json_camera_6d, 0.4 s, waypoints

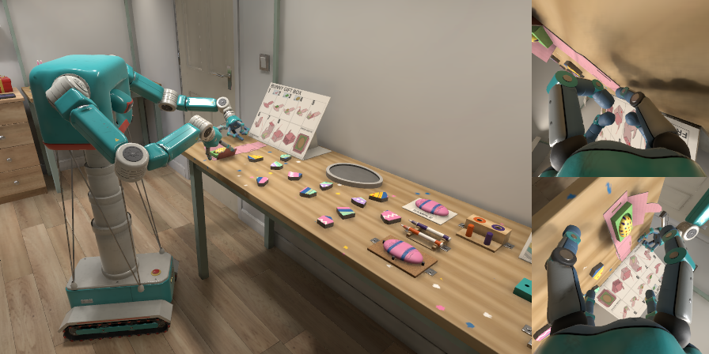R -200 -141 1492, 16 17 97, 45 -89 8, 126, tips 0 -71 124, 71 0 124, 0 71 124, -71 0 123. L -120 -195 1812, 46 83 -30, -38 49 78, 6, tips 0 0 123, 19 0 91, 0 -20 91, -19 0 90. Base. Camera 615, 1 -91 -42
{"right": {"position": [-0.200, -0.141, 1.492], "rotation": [-0.880, -0.421, 0.218, 0.446, -0.892, 0.078], "gripper": 0.126, "thumb": [0.000, -0.071, 0.124], "index": [0.071, 0.000, 0.124], "middle": [0.000, 0.071, 0.124], "ring": [-0.071, 0.000, 0.123]}, "left": {"position": [-0.120, -0.195, 1.812], "rotation": [-0.799, 0.247, -0.549, -0.384, 0.492, 0.781], "gripper": 0.006, "thumb": [0.000, 0.000, 0.123], "index": [0.019, 0.000, 0.091], "middle": [0.000, -0.020, 0.091], "ring": [-0.019, 0.000, 0.090]}, "base": [0.000, 0.000, 0.000]}

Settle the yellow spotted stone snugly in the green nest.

{"right": {"position": [-0.200, -0.151, 1.511], "rotation": [-0.902, -0.371, 0.222, 0.416, -0.885, 0.210], "gripper": 0.105, "thumb": [0.000, -0.058, 0.123], "index": [0.060, 0.000, 0.123], "middle": [0.000, 0.060, 0.123], "ring": [-0.060, 0.000, 0.123]}, "left": {"position": [-0.120, -0.195, 1.812], "rotation": [-0.799, 0.247, -0.548, -0.384, 0.492, 0.781], "gripper": 0.006, "thumb": [0.000, -0.001, 0.123], "index": [0.019, 0.000, 0.091], "middle": [0.000, -0.020, 0.091], "ring": [-0.020, 0.000, 0.091]}, "base": [0.000, 0.000, 0.000]}
